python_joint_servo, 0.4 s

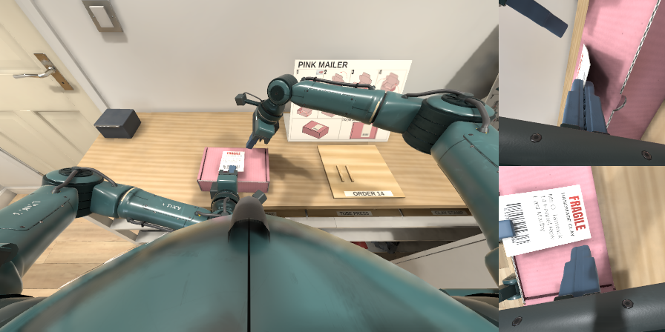R joints 79 21 -91 79 93 -64 -34, 519 -3 942, 1 38 -93, 100 -2 1, 0. L joints 54 26 -108 119 -25 -96 12, 429 52 922, 95 -3 -31, -31 2 -95, 0. Torso joints 452. Base. Head 0 53. Camera 104 1 1372, 60 0 -80, 0 -100 0
right.servo_j([1.382, 0.375, -1.583, 1.375, 1.626, -1.124, -0.601])
right.gripper.move(0.000)
left.servo_j([0.946, 0.451, -1.876, 2.070, -0.437, -1.681, 0.215])
left.gripper.move(0.000)
torso.move(0.452)
base.move(0.000, 0.000, 0.000)
head.move(-0.002, 0.921)

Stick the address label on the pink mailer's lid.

right.servo_j([1.350, 0.198, -1.645, 1.208, 1.593, -1.090, -0.580])
left.servo_j([0.919, 0.446, -1.894, 2.044, -0.467, -1.675, 0.235])
head.move(-0.003, 0.920)
